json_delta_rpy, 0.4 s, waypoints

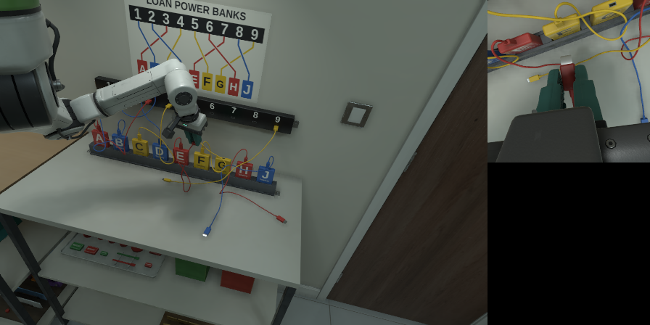R 779 -114 1077, 41 -4 -91, -14 -99 -2, 15. Base. Camera 52 -379 1549, 81 10 -58, 21 -97 13

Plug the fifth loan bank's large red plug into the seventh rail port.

{"arm": {"position": {"x": 106.1, "y": -77.1, "z": 30.7}, "rotation": {"roll": -1.6, "pitch": -3.5, "yaw": 8.6}, "grip": 0.00}, "base": {"forward": 0.1, "left": -0.1, "turn_left": 0.0}}
